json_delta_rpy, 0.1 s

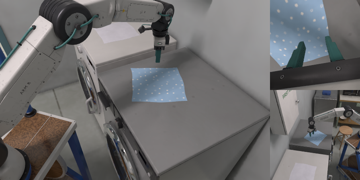R 595 652 101, 0 0 -100, -25 97 0, 45. Camera 743 -178 667, -22 69 -69, 95 30 0

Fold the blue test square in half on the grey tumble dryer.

{"arm": {"position": {"x": 21.2, "y": -7.6, "z": -5.4}, "rotation": {"roll": 0.1, "pitch": 0.3, "yaw": 0.7}}}
